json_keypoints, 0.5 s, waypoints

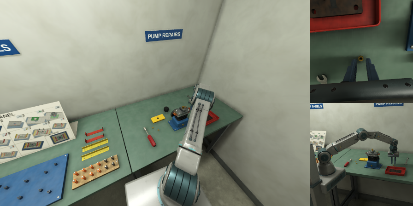R 551 -470 34, -1 0 -100, -11 99 0, 21. Base. Head -20 41. Camera 3 120 727, 71 -26 -66, -35 -94 0
{"arm": {"points": [551.8, -469.8, 153.7, 553.2, -489.9, 33.6, 548.5, -449.1, 33.8]}, "base": [0.0, 0.0, 0.000], "head": [-0.354, 0.715]}

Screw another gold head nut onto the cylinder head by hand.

{"arm": {"points": [550.0, -471.1, 130.8, 551.3, -491.2, 10.7, 547.0, -450.5, 10.8]}}
